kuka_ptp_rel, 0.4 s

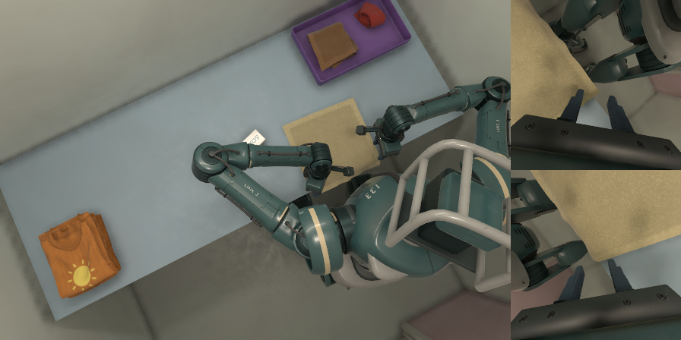R joints 69 35 -81 133 88 -99 13, 243 -99 882, -22 -2 -97, 97 -11 -22, 44. L joints 92 41 -112 143 94 -69 -30, 177 120 865, -34 -7 -94, -76 60 24, 44. Torso joints 360. Base. Camera 129 351 2061, 13 -4 -99, -25 -97 0

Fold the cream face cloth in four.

R: PTP_REL {A1 1.89, A2 -3.88, A3 0.90, A4 -5.38, A5 -4.42, A6 0.23, A7 11.24}
L: PTP_REL {A1 0.14, A2 -1.46, A3 0.79, A4 0.37, A5 -0.86, A6 -0.29, A7 -3.63}
